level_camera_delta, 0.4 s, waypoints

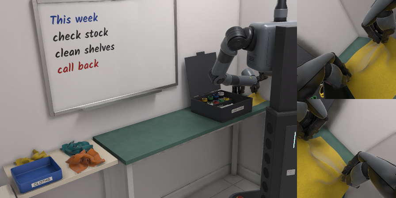R 778 677 2177, 6 100 7, -63 -2 78, 0, tips 16 37 123, 24 52 125, 6 50 126, -13 48 121. L 634 678 2079, 2 100 3, 36 2 -93, 0, tips 15 -41 121, 23 -47 124, 6 -45 123, -13 -48 121. Base. Camera 740, -1 30 95, 100 5 0

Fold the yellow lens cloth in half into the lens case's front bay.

R500483500500500500500t505535482i498478489m500487493r500501500 L500483500500500500500t506471485i498520489m500508495r500499500
